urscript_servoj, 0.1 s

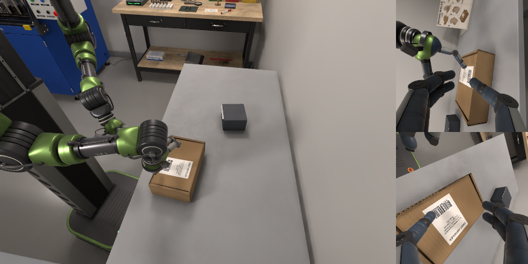R joints -22 15 84 7 -109 -54, 495 54 147, -3 65 -76, 30 73 62, 86, tips 0 -58 145, 12 45 147, -12 45 146. L joints -47 -35 116 -14 -48 42, 367 44 149, 92 -28 -28, -32 -9 -94, 26, tips 0 22 145, 12 -21 146, -12 -20 147. Torso joints 817. Base. Camera 737 -307 753, -22 62 -75, 94 33 0
servoj([-0.3850, 0.2565, 1.4654, 0.1208, -1.9065, -0.9407]) # right
rq_move(82) # right
set_thumb([0.000, -0.058, 0.145]) # right
set_index([0.012, 0.045, 0.147]) # right
set_middle([-0.012, 0.045, 0.146]) # right
servoj([-0.8170, -0.6054, 2.0192, -0.2420, -0.8447, 0.7312]) # left
rq_move(203) # left
set_thumb([0.000, 0.022, 0.145]) # left
set_index([0.012, -0.021, 0.146]) # left
set_middle([-0.012, -0.020, 0.147]) # left
set_torso([0.817])
set_base([0.000, 0.000, 0.0000])

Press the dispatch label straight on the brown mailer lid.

servoj([-0.2401, 0.2187, 1.5828, 0.1399, -1.9270, -1.0565]) # right
rq_move(102) # right
set_thumb([0.000, -0.047, 0.146]) # right
servoj([-0.8187, -0.6055, 2.0179, -0.2440, -0.8436, 0.7342]) # left
rq_move(202) # left
set_index([0.012, -0.020, 0.146]) # left
set_middle([-0.012, -0.021, 0.146]) # left
set_base([0.000, 0.000, 0.0002])
